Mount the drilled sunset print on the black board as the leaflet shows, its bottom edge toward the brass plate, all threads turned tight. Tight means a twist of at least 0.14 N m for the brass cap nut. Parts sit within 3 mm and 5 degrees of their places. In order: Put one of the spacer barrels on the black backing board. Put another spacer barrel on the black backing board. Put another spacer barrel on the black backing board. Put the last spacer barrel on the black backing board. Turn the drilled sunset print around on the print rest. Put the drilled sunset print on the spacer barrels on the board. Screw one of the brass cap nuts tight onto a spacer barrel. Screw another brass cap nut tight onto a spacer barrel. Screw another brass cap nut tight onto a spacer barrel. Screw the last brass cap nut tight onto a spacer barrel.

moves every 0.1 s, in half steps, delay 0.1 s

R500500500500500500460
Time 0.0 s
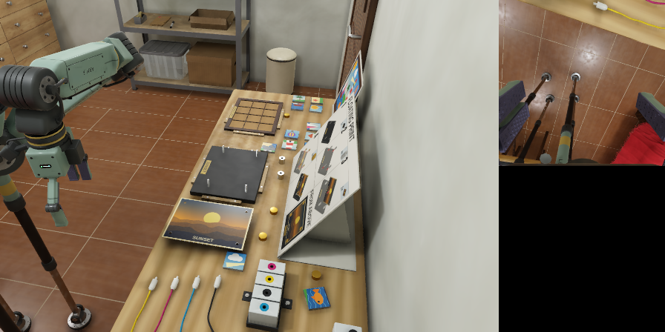C539 R412627384500600500510500400120e418588471

R518514485500494500460
R545534459500488500460
R564550442500482500460
R568552436500480500460
R570552438500480498460
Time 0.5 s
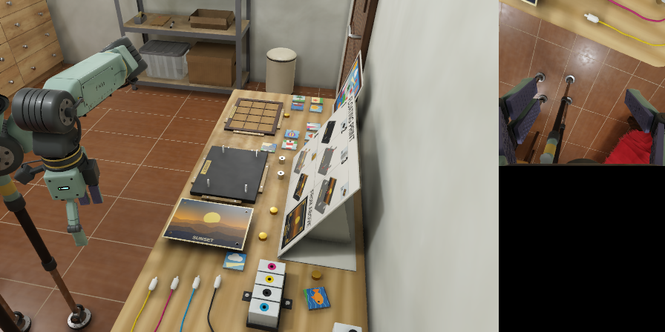C539 R422634375499600501519501402095e422588466

R570552438498480498460
R570554436498480498462
R568552438498480498500
R568550436498480498500
R570552438498480498500
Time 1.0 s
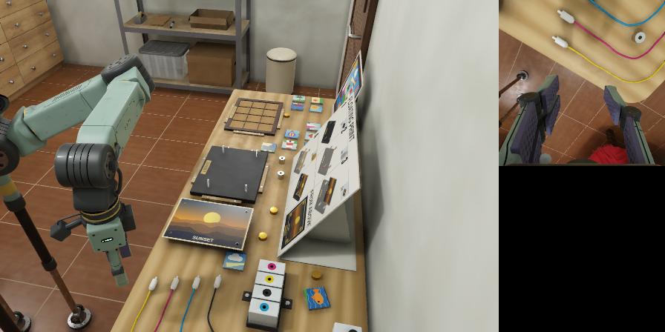C539 R440648359499600501537501407050e429593450

R570554436498480498500
R570554436498480498500
R566550440498482498500
R562550444498484498500
R543542461500488498500
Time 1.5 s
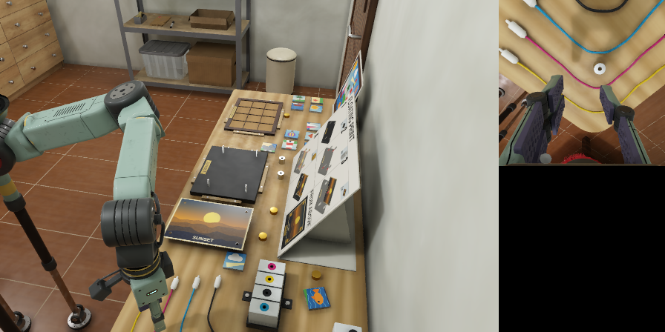C539 R459663341499600500553501415044e435603428

R521530481
R506516494498498498500
R500506500
hold
hold
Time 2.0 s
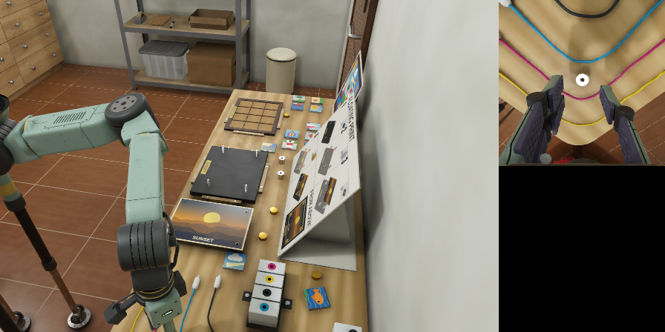C539 R462667339500600500556500417044e436605426

R500504500500500500488
R500522498
R500544498
R502552498
R502546500
R500534500
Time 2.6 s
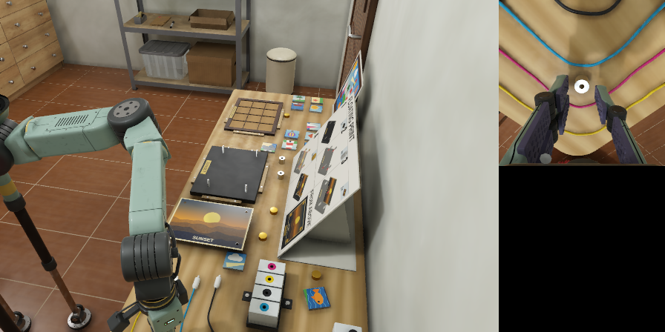C539 R462674339500600500556500417032e437609425

R500520500
R500508500
hold
hold
R500500500500500500480
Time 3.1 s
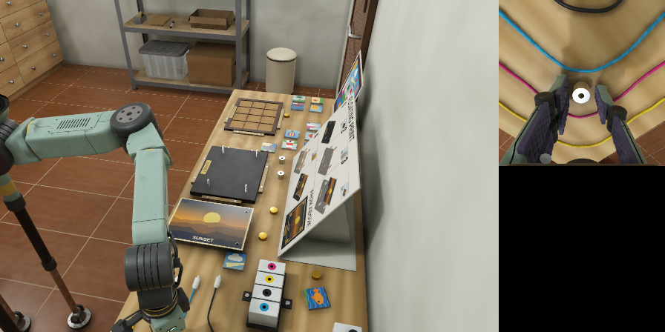C539 R462679339500600500556500417032e437611426

hold
R500502500
hold
hold
hold
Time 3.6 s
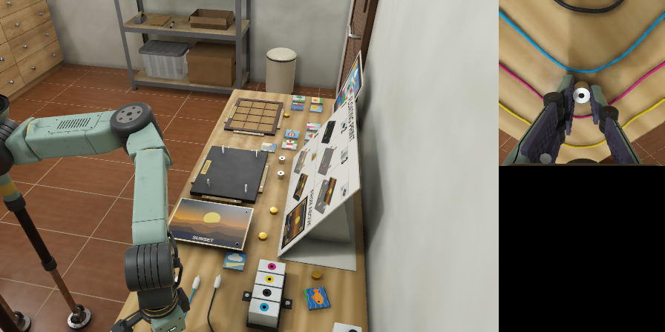C539 R462680339500600500556500417018e437611426

hold
hold
R498456500
R500412502
R502398516
R501424536
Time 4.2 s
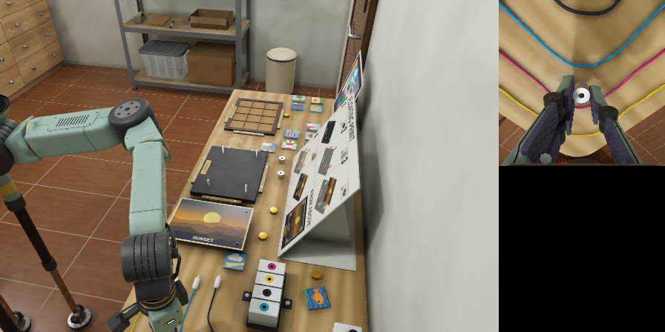C539 R462671339500600500556500417018e436607426

R506456568
R507482594
R509496610
R509500610
R509500612
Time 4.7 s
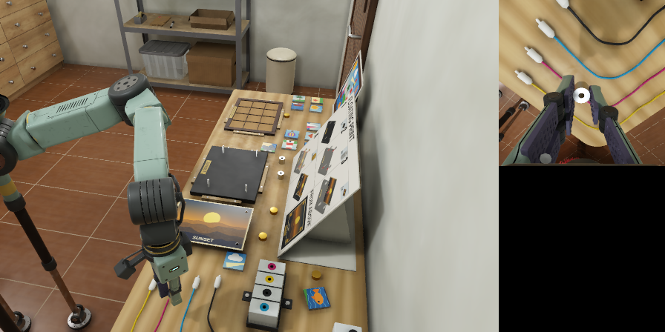C539 R463660361500600500556499417018e433601449

R507500612
R507500612
R507500610
R509502610e456496583
R509502610
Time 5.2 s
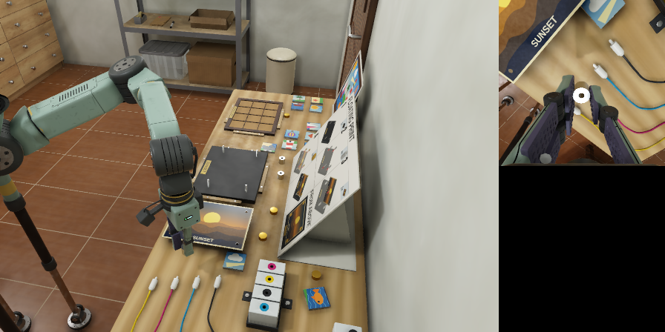C539 R465660387500600499556499417018e425601469

R509500610
R509500612
R509500614
R507500610
R507500610
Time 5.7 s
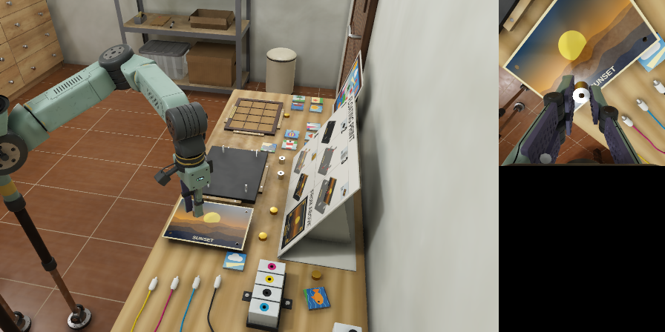C539 R467660417500600499556499417018e412602489

R507500610
R509500612
R509500606
R507500596
R506500580
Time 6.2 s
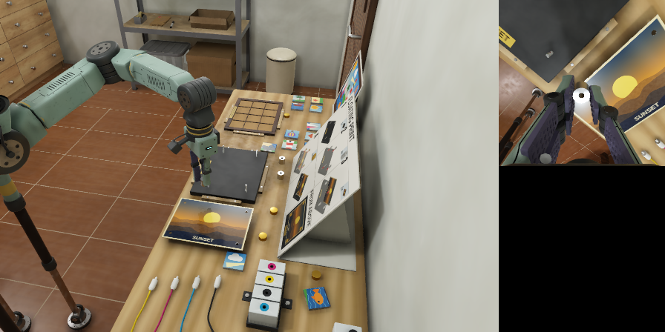C539 R469660446500600499556500417018e399604502

R504500554
R501500532
R500500514
hold
hold
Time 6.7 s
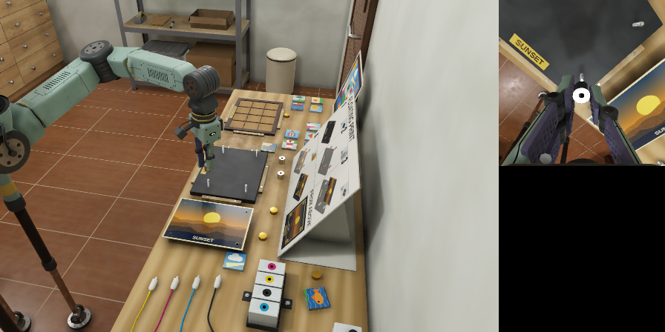C539 R470660459500600500556500417018e393606506

hold
R500512498
R498526496
R498534496
R498532498
R498528500
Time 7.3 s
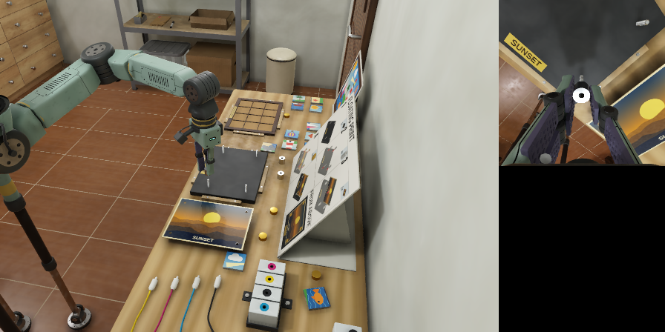C539 R470665458500600500556500417018e393608506

R500524500
R500524500
R500526500
R500526500
R500526500
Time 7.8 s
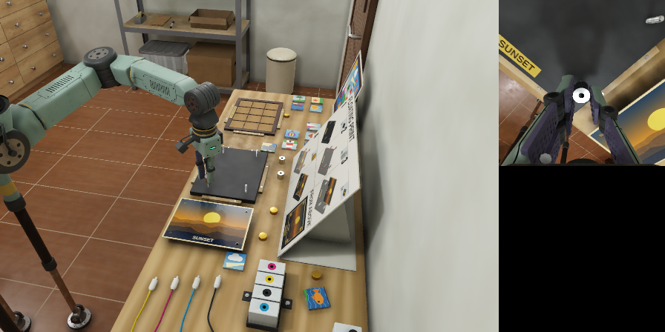C539 R470672458500600500556500417018e394612507

R500520500
R500512500
hold
hold
R500500500500500500516
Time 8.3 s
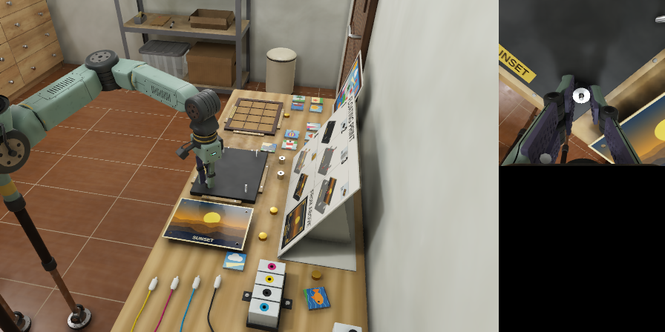C539 R470676458500600500556500417018e394613507

hold
hold
hold
hold
hold
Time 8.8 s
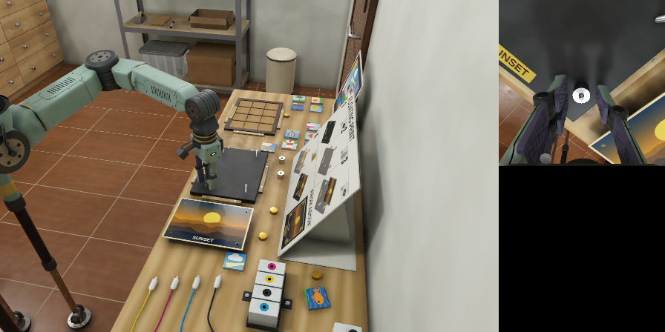C539 R470676458500600500556500417034e394613507

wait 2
R500468500
R500438500
R500422500
R500428500
R500454500
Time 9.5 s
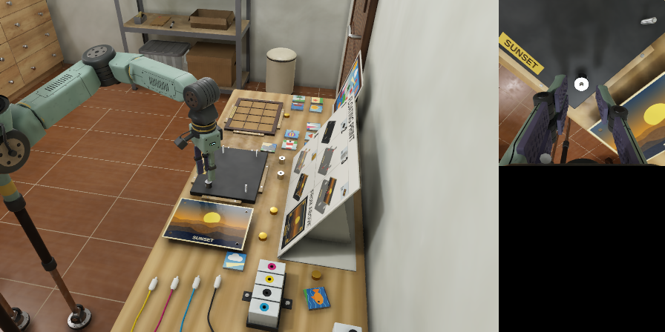C539 R470665458500600500556500417034e393608506

R500484500500500500500
hold
R500502500
hold
hold
R500500500 B503502500
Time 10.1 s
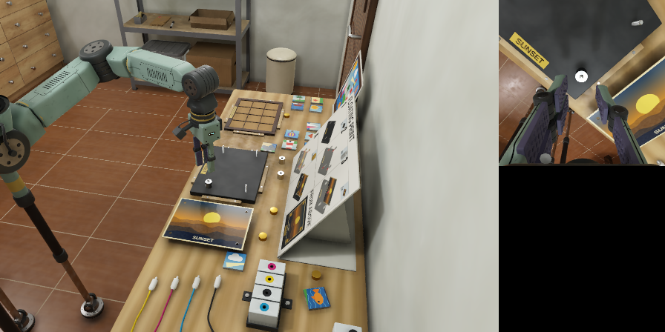C539 R470659458500600500556500417034e393605506

B511508500
B522516500
B533524500
B542531500
B548535499
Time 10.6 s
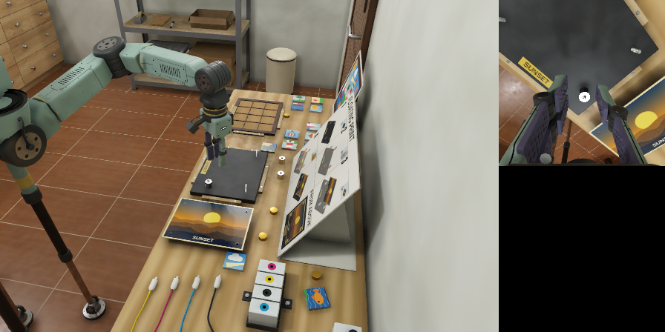C539 R479659467500600500556500417034e400605512

B550537499
B549536499
B547535500
B540530500
B530522500
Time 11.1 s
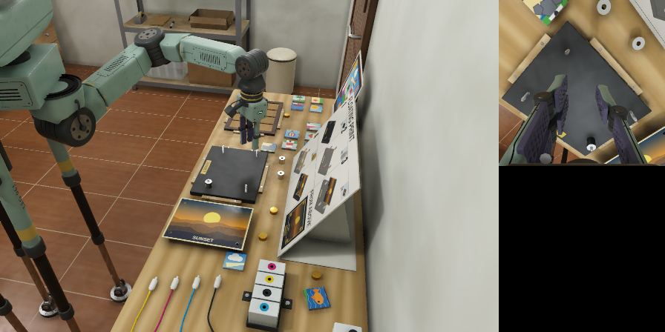C539 R503660488500600500556500417034e424605533

B519514500
hold
hold
hold
hold
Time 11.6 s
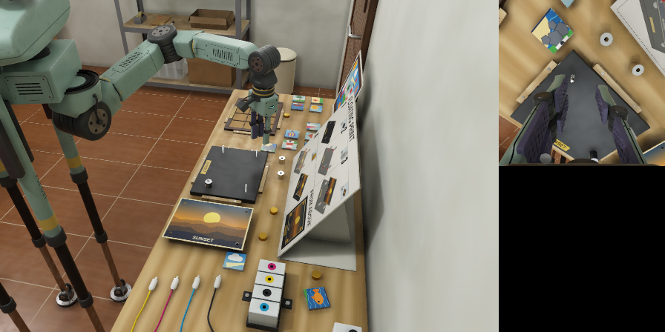C539 R509659493500600500556500417034e433605541

hold
hold
hold
hold
hold
R540510501500532500510
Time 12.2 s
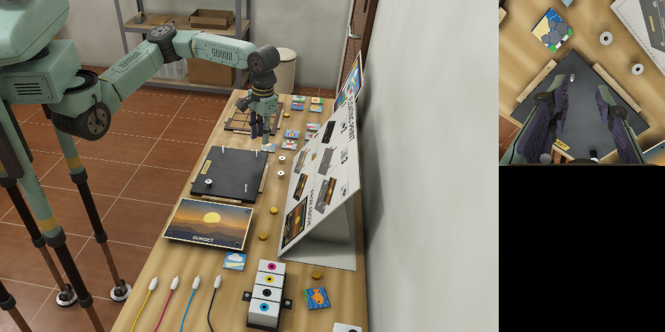C539 R509659493500600500556500417034e432605541

R580522504500564500500
R592530504500572500500
R578530504500562500500
R546524501500538498500
R518520498502516498500
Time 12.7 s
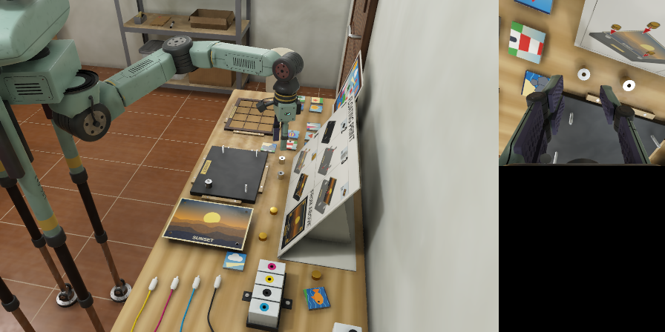C539 R527666494499600499508499400044e446612533

R504512500
hold
hold
hold
R496522496500500500488
R492542494
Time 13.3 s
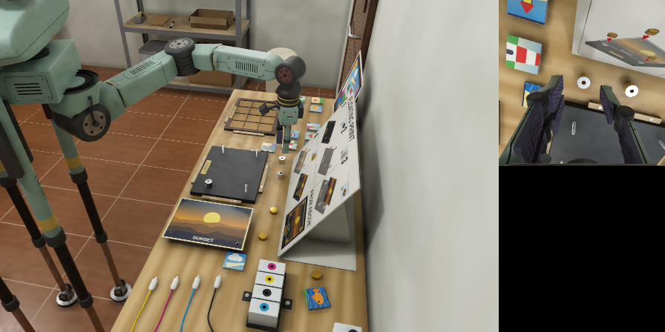C539 R528667494500600500507500400044e446613533

R494552496
R498548498
R500534500
R500520500
R500508500
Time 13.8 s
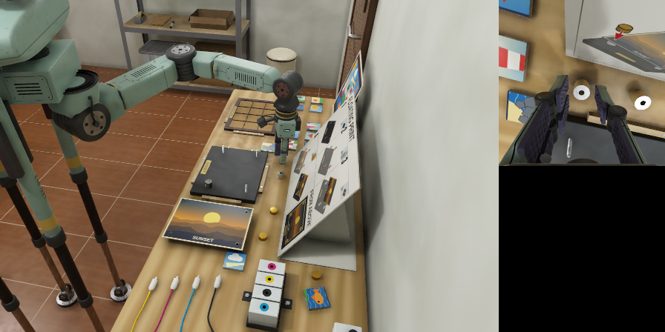C539 R527678493500600500507500400032e446618534

hold
hold
R500500500500500500480
hold
hold
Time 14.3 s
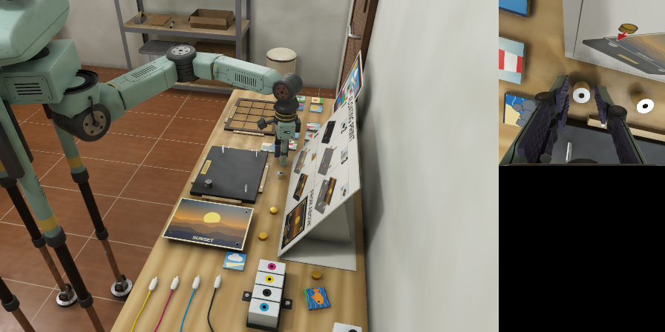C539 R527680493500600500507500400031e446619534

R500502500
hold
hold
hold
hold
R500460500
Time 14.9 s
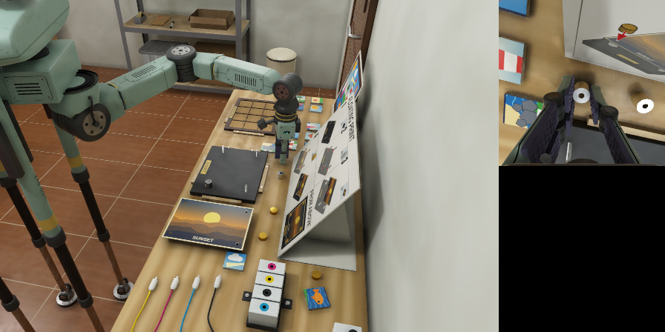C539 R527680493500600500507500400018e446619534

R498420502
R490406502
R478422503
R454450507
R434474512
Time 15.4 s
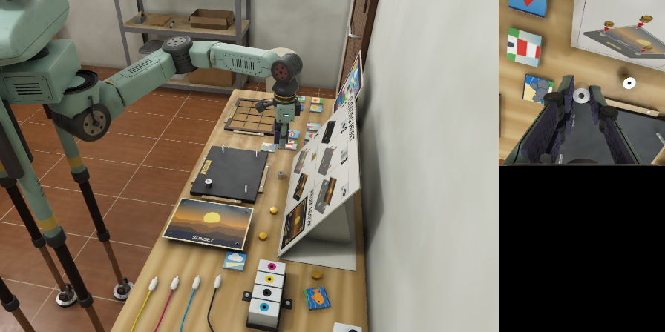C539 R524663494500600500507500400018e444610534

R428492514
R438498510
R458502507498500502500
R474502505
hold
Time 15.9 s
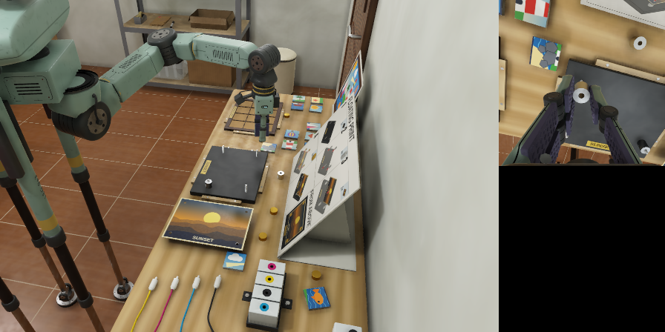C539 R509660496500600500507500400018e431608542

R496500500
hold
hold
R494512498
R490524496
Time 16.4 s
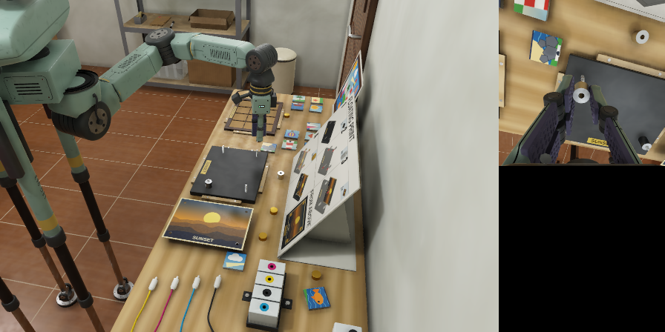C539 R507660497500600500507500400018e430608543

R492532496
R496534498
R500530500
R500524500
R500522500
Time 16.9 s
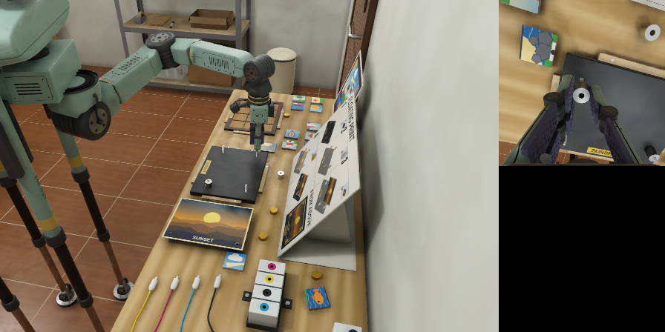C539 R506668496500600500507500400018e429612544

R500526500
R500528500
R500526498
R500520500
R500512500
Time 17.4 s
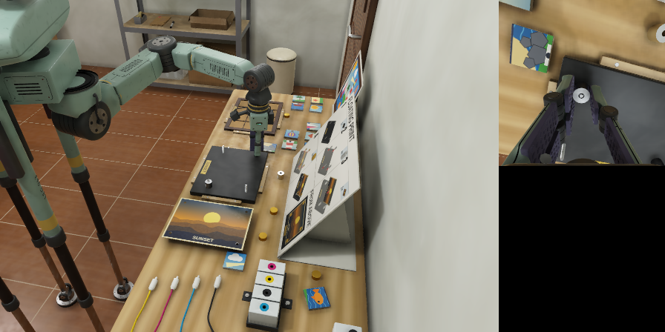C539 R506675496500600500507500400018e430616545

hold
hold
R500500500
hold
R500500500500500500516
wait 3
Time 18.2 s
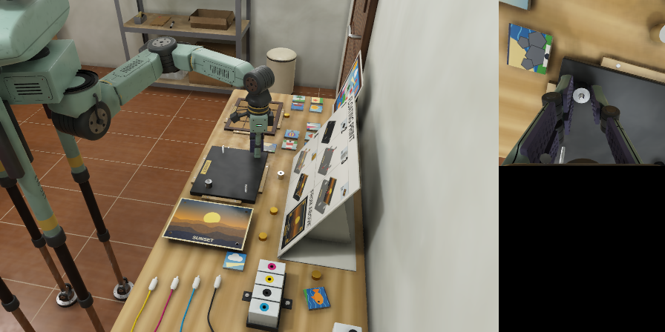C539 R506676496500600500507500400024e430616545

hold
hold
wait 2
R500462502500494500510
R498430508500486498500
R491438522498462498500
